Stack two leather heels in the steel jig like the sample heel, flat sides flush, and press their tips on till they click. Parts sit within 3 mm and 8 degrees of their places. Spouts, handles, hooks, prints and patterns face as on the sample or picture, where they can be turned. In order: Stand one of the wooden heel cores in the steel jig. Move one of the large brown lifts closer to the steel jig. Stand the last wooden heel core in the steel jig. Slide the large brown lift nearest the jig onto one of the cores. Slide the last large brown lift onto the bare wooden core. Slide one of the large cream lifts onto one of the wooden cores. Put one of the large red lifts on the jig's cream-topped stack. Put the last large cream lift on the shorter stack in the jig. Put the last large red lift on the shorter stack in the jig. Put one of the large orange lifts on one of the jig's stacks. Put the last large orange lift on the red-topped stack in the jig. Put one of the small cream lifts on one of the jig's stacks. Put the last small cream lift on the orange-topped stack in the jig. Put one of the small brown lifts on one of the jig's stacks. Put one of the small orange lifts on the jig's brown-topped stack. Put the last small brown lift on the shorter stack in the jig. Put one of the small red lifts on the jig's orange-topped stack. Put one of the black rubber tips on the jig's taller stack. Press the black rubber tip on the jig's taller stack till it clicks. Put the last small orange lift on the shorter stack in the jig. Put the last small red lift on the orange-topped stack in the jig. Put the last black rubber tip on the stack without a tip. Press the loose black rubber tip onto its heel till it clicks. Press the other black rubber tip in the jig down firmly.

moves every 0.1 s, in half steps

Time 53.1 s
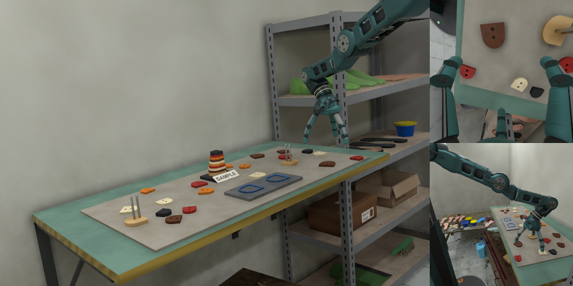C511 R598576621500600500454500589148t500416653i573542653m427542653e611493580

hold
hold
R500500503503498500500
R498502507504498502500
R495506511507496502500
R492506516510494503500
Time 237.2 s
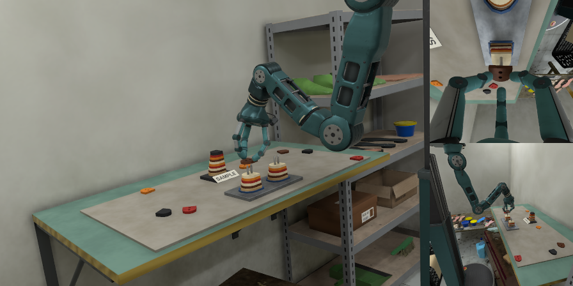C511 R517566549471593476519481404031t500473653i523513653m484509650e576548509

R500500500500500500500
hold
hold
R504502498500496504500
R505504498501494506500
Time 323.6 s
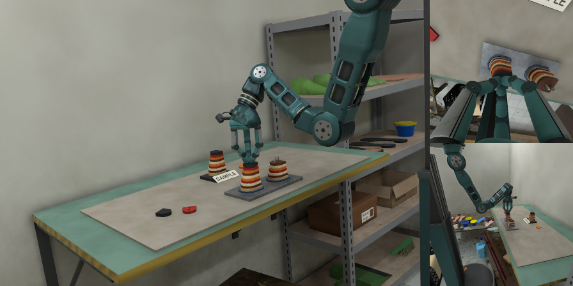C511 R518569550499600500591501541000t500494653i506504653m494504653e572546516

R501516502t500523485
R503524501i474485479
R503532501m526485479
R503540503t500522486
R503542503
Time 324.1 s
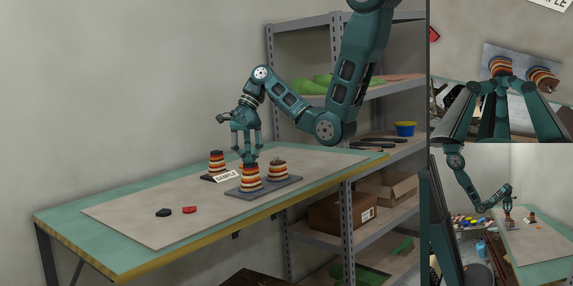C511 R518570550498600501591502541000t500494652i506503652m494503652e573546516

R502544504
R502542504498502495500
R502538504
R503530503
R503520503
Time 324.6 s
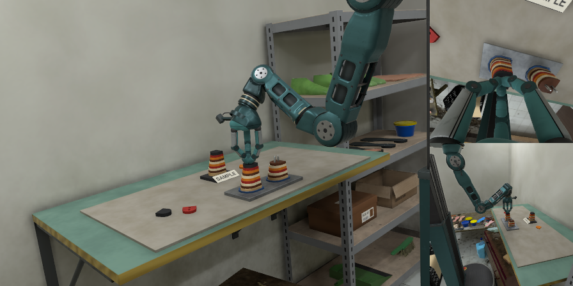C511 R518570550498600501591502540000t500494652i506503652m494503652e573547516

R503518503
hold
hold
R503498501502500499500t500518489i478487483m522487483
R502478510504500500500t500500496i495497493m505497493
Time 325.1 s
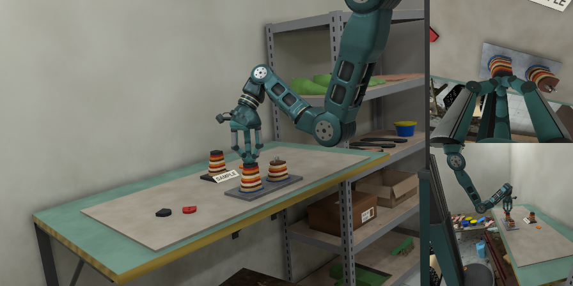C511 R518569550499600501591501540000t500494652i506503652m494503652e573547516

R500468548512502503500t500479500i516509500m484509500
R502470589521506502500t500473501i524514501m476514501
R504484617525506498500t500477502
R501500631525506493500t500488500
R500514633523508492500
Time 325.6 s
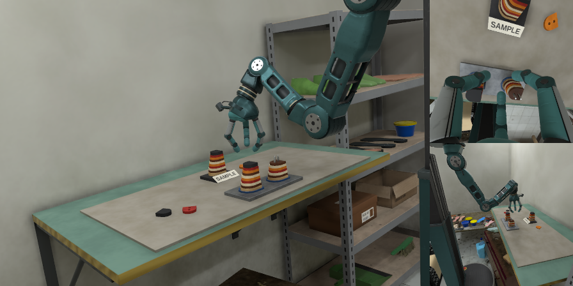C511 R519564574500598518593493536048t500467653i528516653m472516653e568542526

R499520636523508492500t500498500
R501526635525508493500
R501530631526506495500
R502538626526506495500
R503544624526506495500
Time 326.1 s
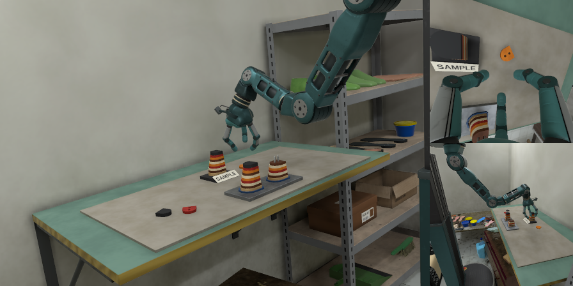C511 R519571610508592537594481527052t500465653i530517653m470517653e564533539

R502550602523504497500
R500552574516504497500
R499544542511502500500
R499530518
R499516503503500501500
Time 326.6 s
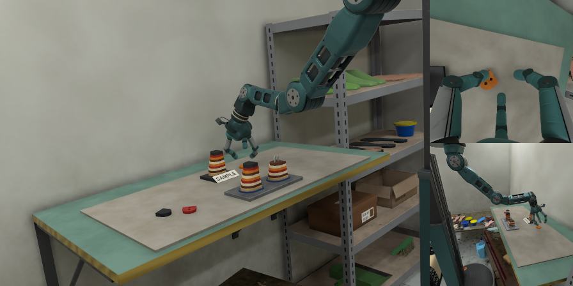C511 R520583628512587548595475521052t500465653i530517653m470517653e562527546

hold
hold
R500502500
hold
hold
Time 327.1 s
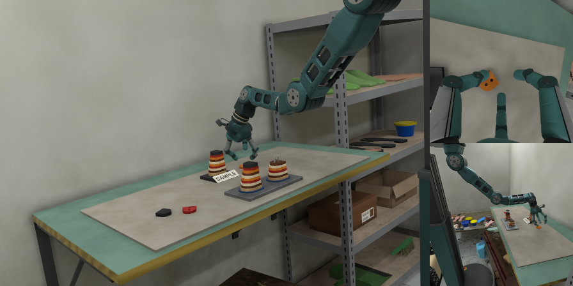C511 R520583628512587549595475521052t500465653i530517653m470517653e562527546

hold
R500514500t500501499i498499499m502499499
R498528501500502500500t500507498i491495497m509495497
R498528501t500502500i498499500m502499500
R497520499t500504499i494497498m506497498
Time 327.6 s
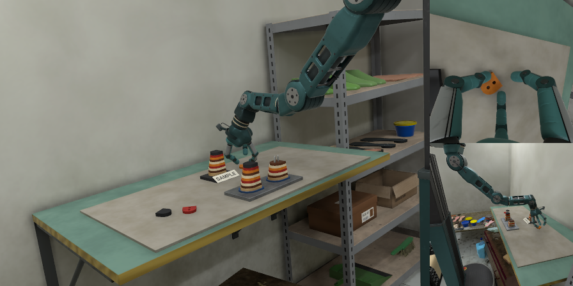C511 R520588628513587548595475520043t500469652i525515652m475515652e562526547

R499512498t500511496i486492494m514492494
R500508500t500502500i497498500m503498500
Rt500497502i505503503m495503503
hold
Ri506504502
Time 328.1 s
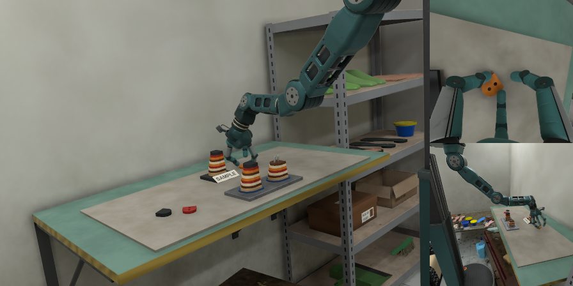C511 R519589628512587549595475520039t500470652i524514652m478513651e562526547

Rm494503501
Rt500503500i497498500m500500501
R501504497t500509500i491495500m502499501
R501506497t500511500i490494500m507496501
R500506500t500503499i496498498m503498499
Rt500505498i494496497m507496498
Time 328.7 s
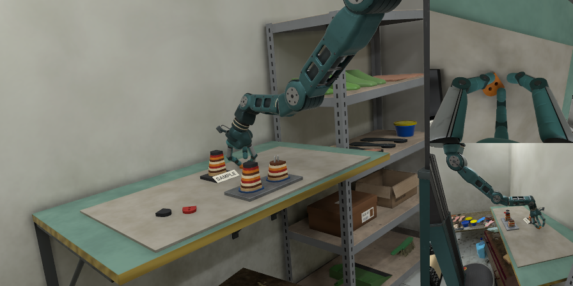C511 R519590627512587548595475520026t500477652i518510652m482510651e562526547

hold
hold
R500500500t500503499i497498499m503498499
Rt500503499i497498499
Rt500498501i504502502m496503502
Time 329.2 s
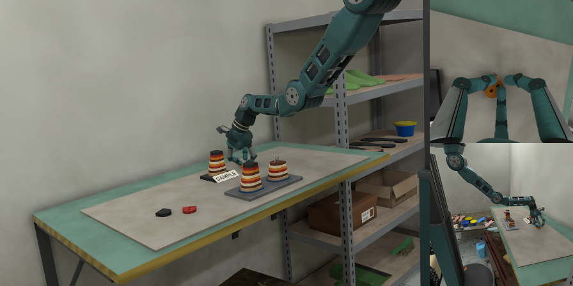C511 R520590627512587548595475520015t500482650i513507650m487507650e562526547

R500496500t500500501i500500501m499500501
R501486497t500499502i503502503m497502503
Rt500501500i499500500m501500500
Rt500504499i494497498m505497498
R500500500t500500501i501501500m499500500
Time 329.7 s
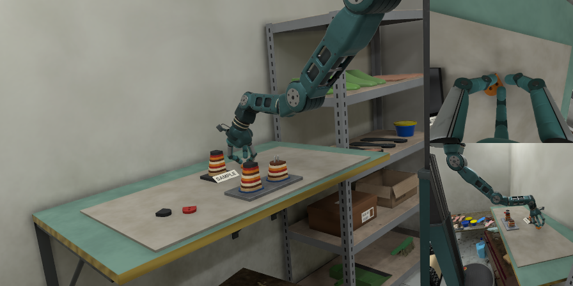C511 R520588627512587548595475520014t500483651i513507651m487508651e562527546

R500500500t500498501i503502501m497502501
R500488500495500504500t500491501i510506502m491505502
R501470502489500509500t500487500i513507501m488507501
R502456505478500521500t500484500i515509501m485509501
R504452505464500533500t500482500i516509500m484510500
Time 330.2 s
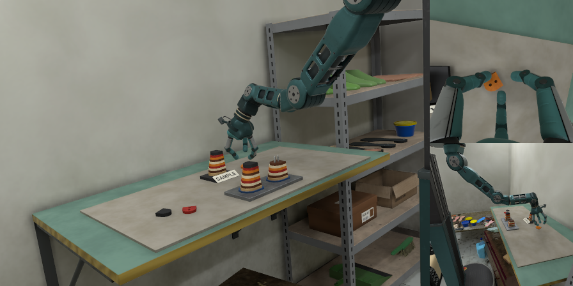C511 R519583627506591541596484522042t500470653i525514653m475514652e564525549

R503460507464500533500t500485500i514508500m486508500
R502476505474500525500
R501492502487500515500
hold
hold
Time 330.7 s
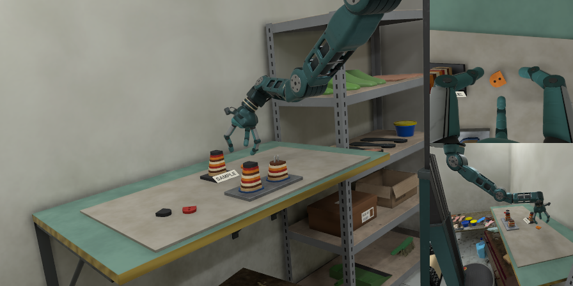C511 R519578628487597523597508523073t500455653i539522653m462522652e568518557

hold
hold
hold
hold
R501502497509504490500t500504500i497498500m503498500
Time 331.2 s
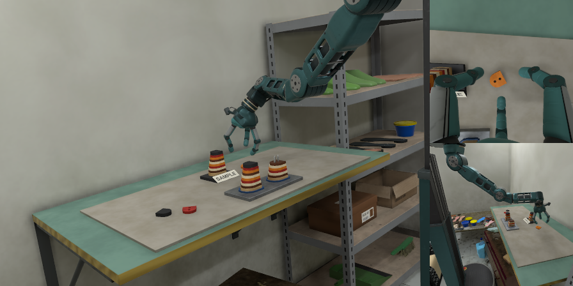C511 R520578628488596523597507522073t500455653i539522653m462522652e568518557

R502506495517508479500t500509500i492495500m508496500
R503516492527512468500t500502500i497498500m503498500
R504522494534512463500t500506498i492495498m508496498
R502524495528510470500t500504500i497498500m503498500
R502522499517506484500t500503500i498499500m502499500
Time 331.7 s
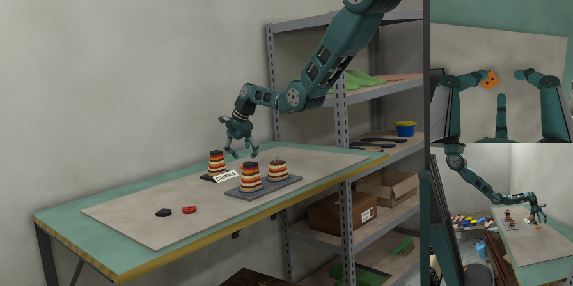C511 R521582627516588545597477511055t500464652i531518652m469518652e563527546

R503514501508502492500t500505499i495497499m505497499
Rt500499500i500500501m500500501
Rt500503499i496498499m504498499
Rt500500501i501501501m499501501
Rt500502500i497498499m503498499
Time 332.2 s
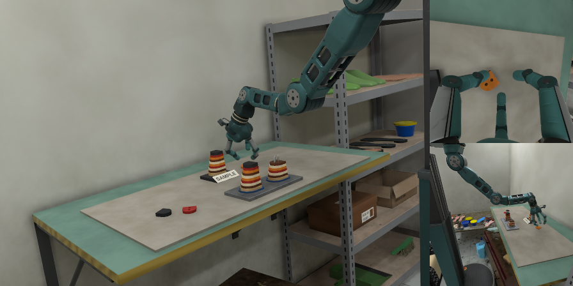C511 R521583627517587547596475511050t500466652i529517652m471517652e562527545

Rt500500501i501501501m499501501
hold
hold
R500514500t500502500i498499500m502499500
R500528500t500503499i496498499m504498499
R499528498t500506498i492495497m508496497
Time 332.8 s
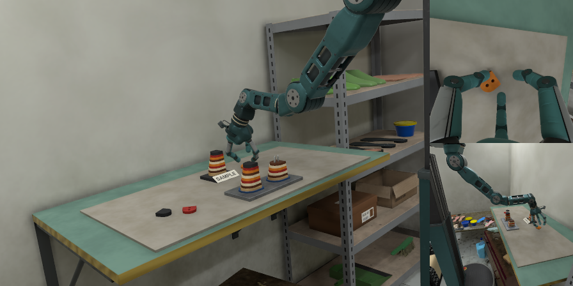C511 R521586627518587547596475511048t500468652i528516653m472516652e562527545

R499520498t500501500i498499500m501499500
R500514500t500503500i496497499m504498499
R500508500t500499501i503502501m497502501
Rm498501501
Ri503502501
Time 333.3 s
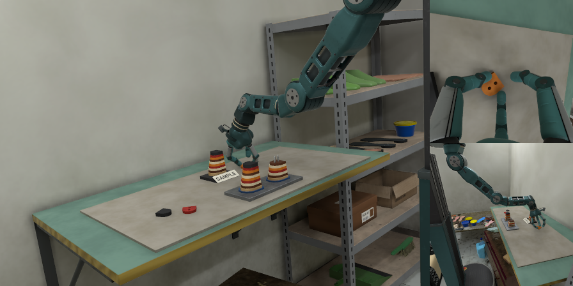C511 R521589627518587547596475511041t500471652i524514652m475514651e562527546

hold
hold
R500502500t500505500i496497500m504497500
R500504500t500511500i491495500m509495500
Rt500502499i497498499m503498499
Rt500505498i492496497m509495497
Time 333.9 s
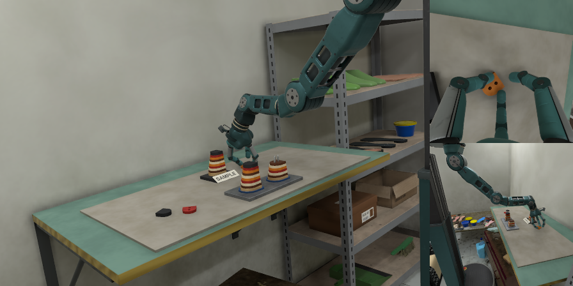C511 R521590627517587547596475511034t500475653i521512652m477514653e562527546

Rt500505498i494496497m509495496
hold
hold
hold
hold
R500500500
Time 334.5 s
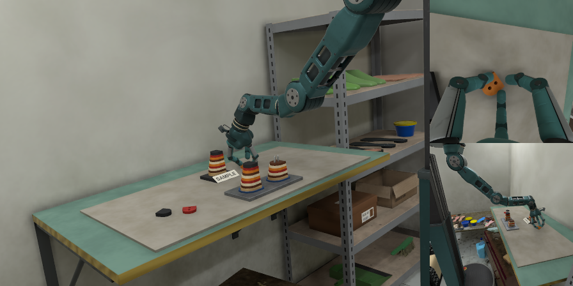C511 R521590627517587547596475511029t500475652i515509650m477513653e562527546

R501484497500502500500
R505466491500504500500t500505498i501501500m507496497
R513446466502510499500t500504498i503502501m505497498
R525438434502518499500
R536438409500524500500t500504499i502501501
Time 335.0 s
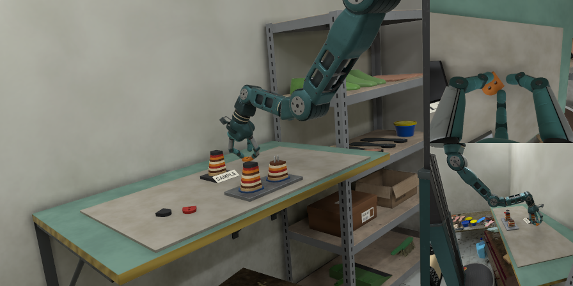C511 R524580620520587546597475504031t500474652i517510650m477513652e564534538

R540444397500528500500
R543450389499532498500i499500500m506497498
R544458386499532498500t500505498m507496498
R545464386499532498500t500506498i498499500
R545470386499532498500i497499499m508495497
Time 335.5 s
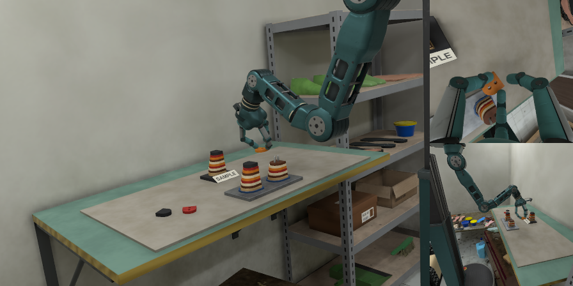C511 R536567591531587539595476478031t500474653i517510650m477513653e571545520

R540480399499530498500
R532492415499526498500
R523504444499518498500
R513510470
R504508489497504499500t500505498i501501500m507496497
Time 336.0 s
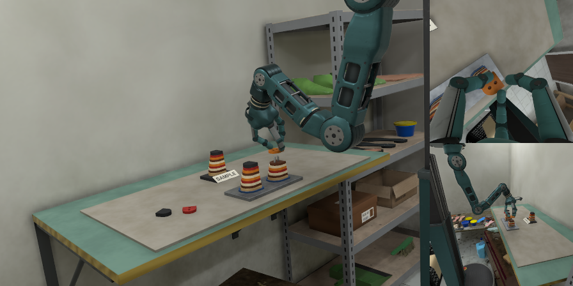C511 R544565572538586533589475461029t500474653i515509650m478513653e577549509

Rt500504498i503502501m505497498
hold
Rt500504499
hold
hold
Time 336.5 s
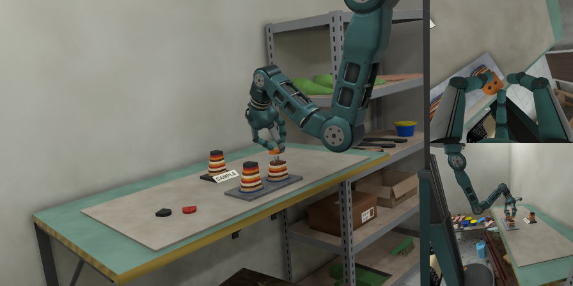C511 R544566571539587531588475460031t500474653i518510650m478513653e576549509

R502504499501502502500
R502508499500504504500
R502510499
R502512499
R502514499
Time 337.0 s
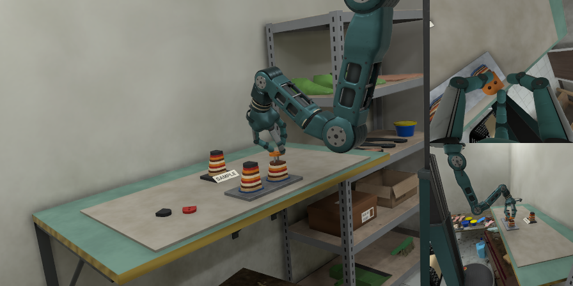C511 R544568571538587531588476459031t500474653i518510650m478513653e578549508

R500516500
R500520500
R499524498
R499518498
R500510500
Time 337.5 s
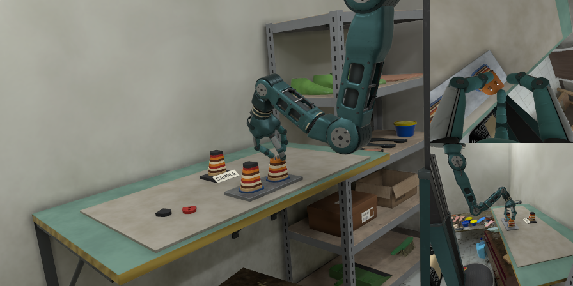C511 R544573571538587531588476459031t500474653i518510650m478513653e580550506

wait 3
Rt500504498i499500500m506497498
Rt500505498i498499500m507496497
hold
Rt500506498i498499499m508495497
Ri498499499
hold
R500500500t500503499i503502501m505497498
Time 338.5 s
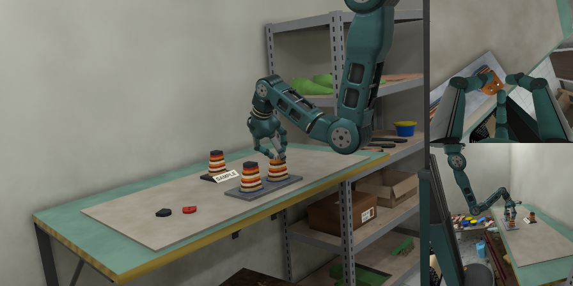C511 R544573571538587531588477459029t500474652i515509650m477513653e580550506

Rt500497499i509505502m498501499
R500498500t500493500i513508503m494503500
R498494501t500492500m493504500
R495480498i507504501
R485466491498496501500t500498500
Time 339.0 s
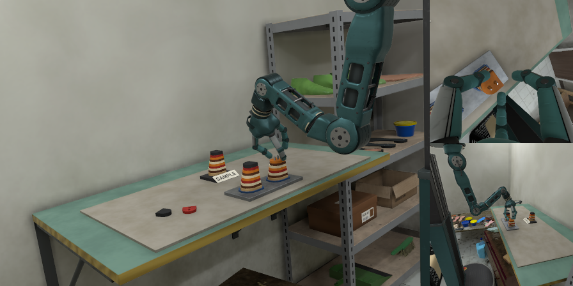C511 R544571571538587531588476459048t500467652i527516653m472516652e579550507

R457458473499484503500m499500500
R428460456497474503500
R407472443496466502500
R398490438496464502500
R396504435495462502500
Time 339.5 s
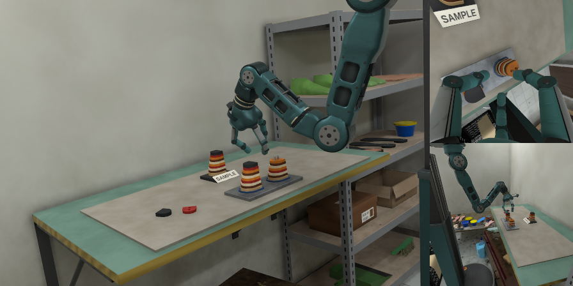C511 R527563561529589536595477478050t500466652i529517653m471517653e570548507

R397512436495462504500
R397518436495462504500
R398522438495462502500
R398528438495462502500
R399534440493462503500
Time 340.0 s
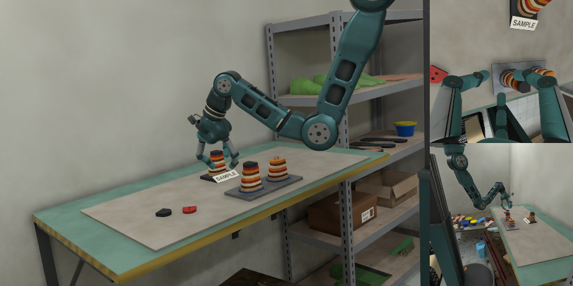C511 R499567544515590540597478513050t500466652i529517653m471517653e560545504

R401540441493464503500
R408546445495466502500
R422548454496470502500
R443546464496478502500
R465538481497488503500
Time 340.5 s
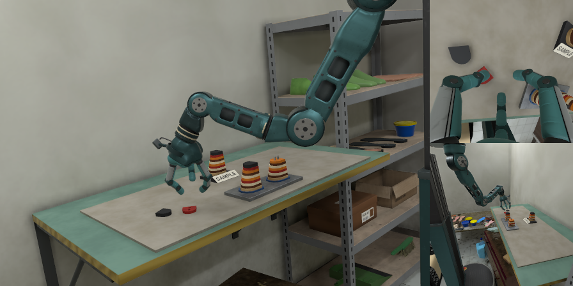C511 R474580529502592539588480543050t500466652i529517653m471517653e551541502

R485528491497494503500
R496514500
R501506502
R501500502500500500500
R500500500
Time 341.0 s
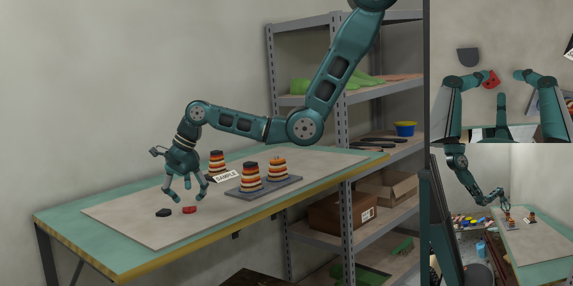C511 R472584528500593538587482546050t500466652i529517653m471517653e551541502

hold
hold
hold
R500514500t500501500i499500500m501500500
R500526500t500503499i495497498m505497498
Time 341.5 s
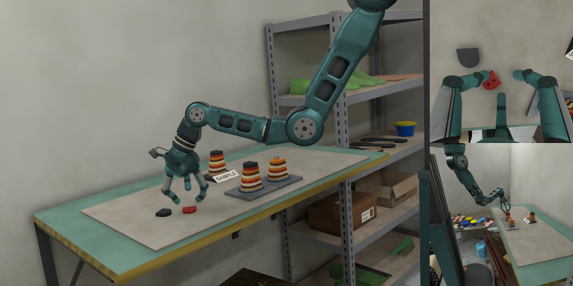C511 R472586528500593538587481546050t500467652i529517653m471517652e551541502

R500528500t500502500i498499500m502499500
R500520500t500501500i498499500m502499500
R503514501t500504499i495497499m505497499
R503508501t500499500i500500501m500500501
Rt500503500i496498499m504498499
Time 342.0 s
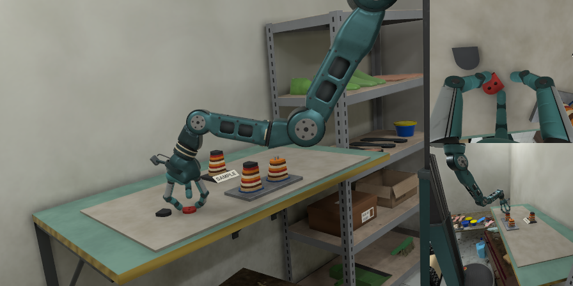C511 R472590528500593538587481546042t500470652i524514652m475514652e552541502

R500500500t500500501i502501501m498501501
Rt500502500i497499499m503498499
Rt500499501i502501501m498501501
Rt500502500i498499500m501499500
R500502500t500507501i494497501m506497501
R500504500t500507500i496498500m504498500
Rt500504499i495497498m505497498
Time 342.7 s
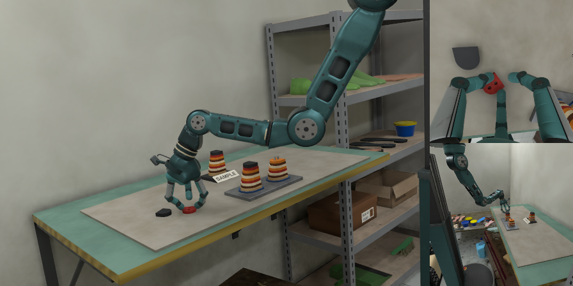C511 R472590527500593538587482546032t500476653i520512653m478513653e552541502

Rt500504498i494497497m508495497
Rt500506497i493496497m510494496
Rt500506498
hold
hold
hold
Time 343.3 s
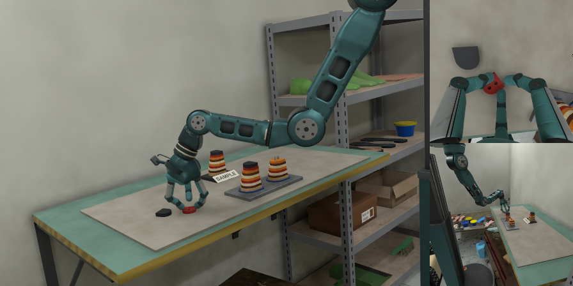C511 R472590528500593538587482546027t500476652i513507649m478513653e552541502

R498498501
R500482500
R504462505500502500500
R524434515500510500500
R548414529500518500500
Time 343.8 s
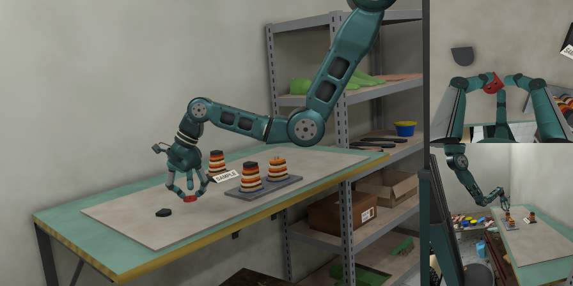C511 R475580530501593537589482542026t500475653i513507649m479512653e552541502

R572418544500524500500
R589434557499532498500
R600450563501536497500
R606462567501538497500
R609472568501540497500
